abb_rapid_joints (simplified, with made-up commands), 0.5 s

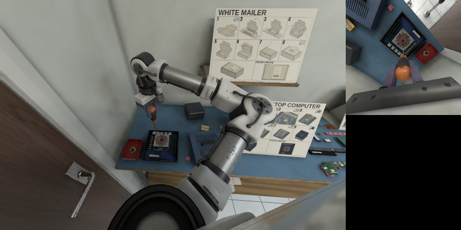R joints 66 102 -72 116 -72 101 -162, 649 -42 245, 1 -1 -100, -59 81 -1, 31. Torso joints 676. Base. Head -16 45. Camera 248 -23 620, 68 -20 -71, -28 -96 0
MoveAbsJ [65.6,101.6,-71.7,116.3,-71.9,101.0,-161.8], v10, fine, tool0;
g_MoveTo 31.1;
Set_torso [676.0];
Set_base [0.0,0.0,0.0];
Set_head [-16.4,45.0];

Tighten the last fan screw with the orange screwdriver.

MoveAbsJ [65.8,101.3,-71.9,116.5,-72.2,100.8,-161.8], v10, fine, tool0;
g_MoveTo 21.5;
